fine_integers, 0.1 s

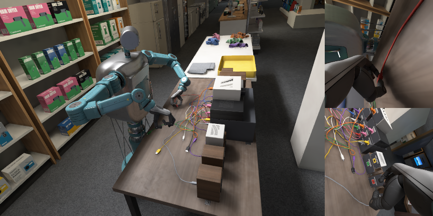R 428 -376 230, 12 -25 -96, 89 46 -1, 17, tips 17 24 107, 17 69 108, 7 44 74. L 322 163 16, 28 -57 -78, 90 43 0, 2, tips 17 -33 107, 18 -57 109, 6 -44 74. Base. Camera 740 -1085 830, -34 78 -52, 94 33 -12
42848,-37613,23029,15035,24742,-2227,1719,1693,2442,10671,1688,6925,10806,667,4397,7376,32184,16303,1647,13436,21320,-4719,205,1730,-3322,10676,1843,-5692,10861,607,-4362,7416,0,0,0

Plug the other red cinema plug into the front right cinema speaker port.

42837,-37623,23064,15036,24739,-2220,1723,1701,2389,10721,1660,6974,10709,669,4399,7388,32579,15654,6080,12723,21716,-4519,5,1988,-5221,9462,2258,-3942,9539,607,-4362,7117,-1,-7,0
